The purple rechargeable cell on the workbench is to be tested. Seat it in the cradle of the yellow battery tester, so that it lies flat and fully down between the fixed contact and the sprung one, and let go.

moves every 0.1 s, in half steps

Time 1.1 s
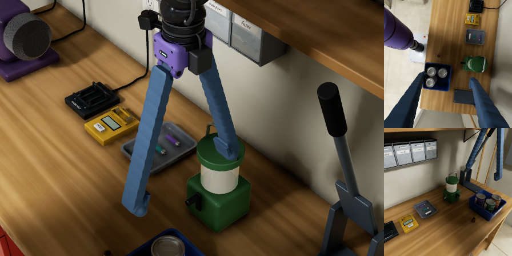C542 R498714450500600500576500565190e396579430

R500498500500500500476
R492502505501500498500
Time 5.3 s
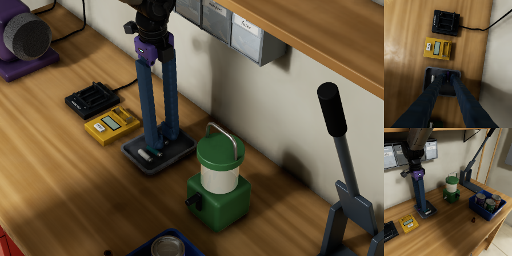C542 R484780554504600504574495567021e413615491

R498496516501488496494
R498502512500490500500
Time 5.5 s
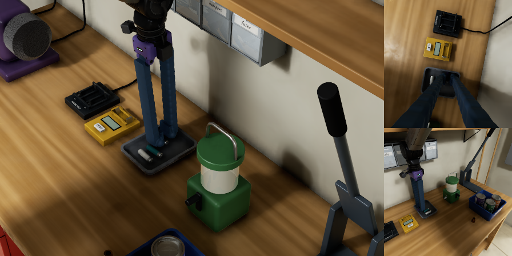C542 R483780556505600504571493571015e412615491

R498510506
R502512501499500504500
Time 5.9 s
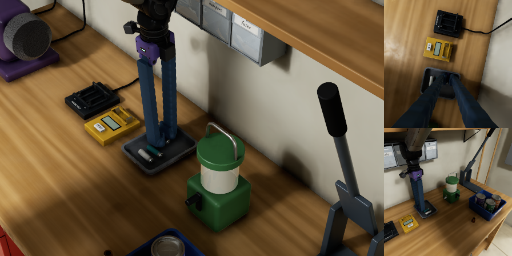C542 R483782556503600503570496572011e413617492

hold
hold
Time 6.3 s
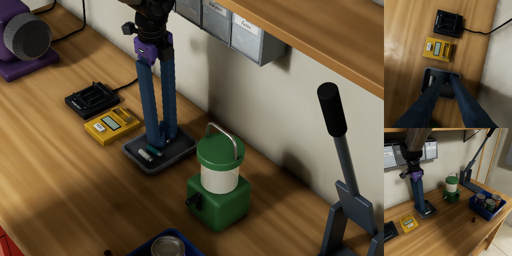C542 R483781556506600505569492572011e412616492

R498456499517500483500
R495436502520502480500
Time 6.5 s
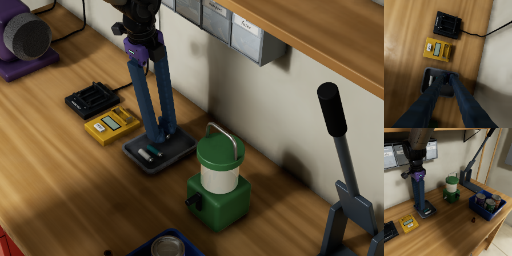C542 R483776556513598513569481570011e408608487

R476442514519502483500
R457458531514504490500
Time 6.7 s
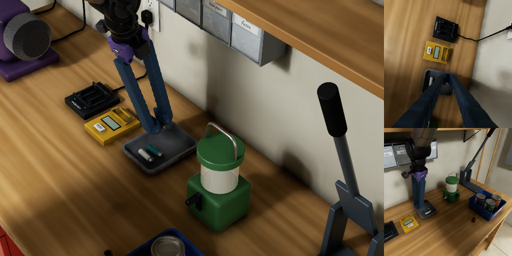C542 R481771558519596519568474569011e401600482

R442476543504504499500
R433488544499504508500
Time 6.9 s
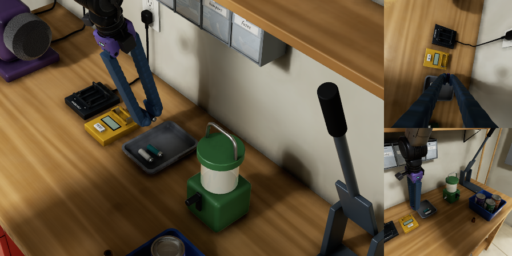C542 R474768562520596521569471567011e396596483

R432500546498506512500
R434502542496504516500
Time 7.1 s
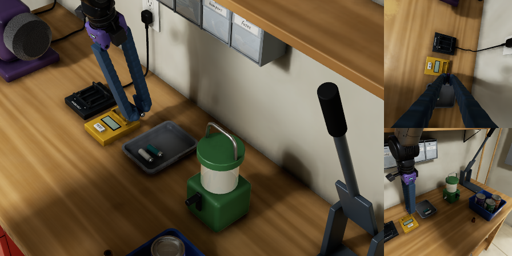C542 R465768568516597518572476565011e393597486

R443506534495502519500
R458512527496502522500
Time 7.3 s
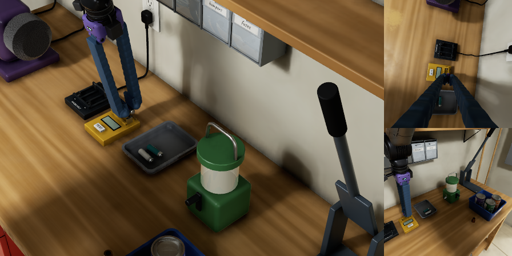C542 R459769572510598516574483565011e393599490

R475510516497502520500
R487506506499500515500
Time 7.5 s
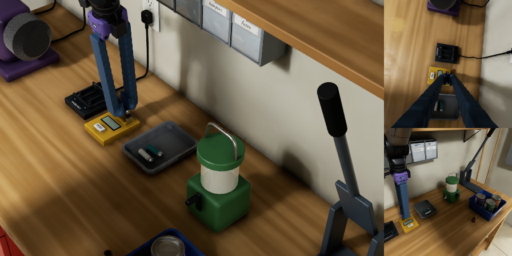C542 R457771573503599514575489565011e395603492

hold
hold
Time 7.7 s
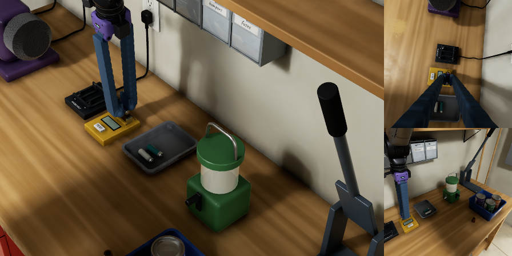C542 R457771574501599514575490565011e397604493

hold
R500498500
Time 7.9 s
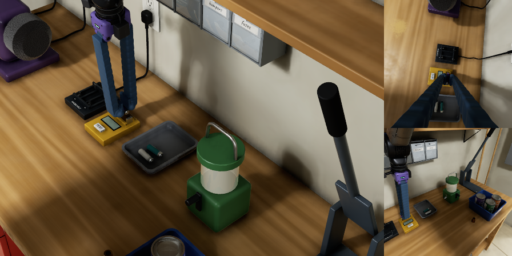C542 R456771573501599515575490565011e397604492

hold
R501500498
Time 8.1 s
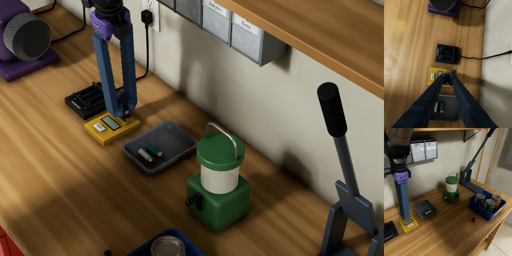C542 R456771573501599515575490565011e397604493

R502502494
R501504496
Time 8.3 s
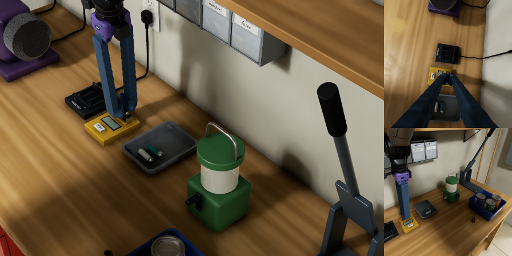C542 R457772573501599515575490565011e397604492

R501504498
R501504498
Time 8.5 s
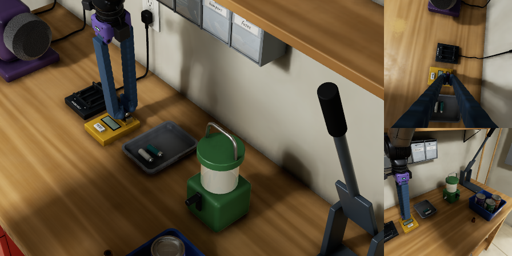C542 R457772573501599515575490565011e397604493

R503504497
R501506496496500499500
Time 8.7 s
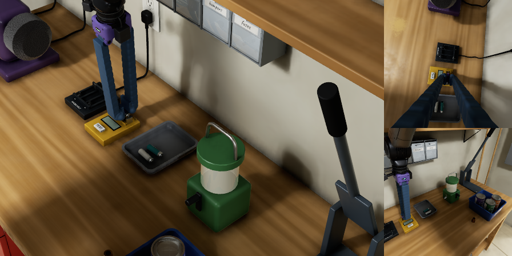C542 R457773573501599515575490565011e398605493

R500506500490502498500
R499508502487502495500
